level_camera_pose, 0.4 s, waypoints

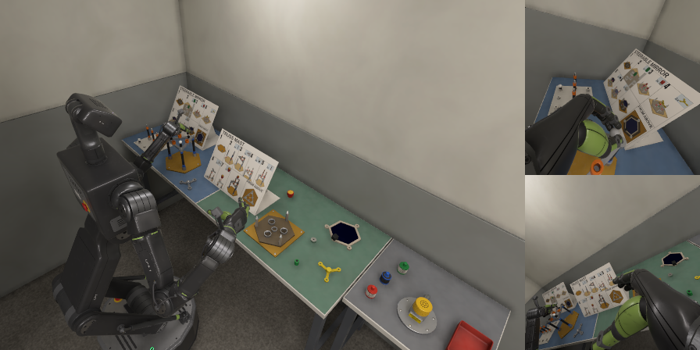R -95 764 769, -48 31 82, 86 0 51, 96, tips 15 -12 123, 21 106 124, 4 106 125, -13 107 122, -28 104 102. L -400 937 1558, 53 64 56, 73 -1 -68, 9, tips 15 -33 124, 24 -54 125, 6 -60 125, -10 -42 59, -22 -40 54. Base. Camera 1141, 3 63 78, 100 -4 0
R476691442452531582586500551096t500500500i500500500m500500500r500500500l500500500 L400734639553564556573499432009t500500500i500500500m500500500r500500500l500500500 B500500500

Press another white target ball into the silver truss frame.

L400734639552567553573497432000t500494498i500502499m500504498l500500501
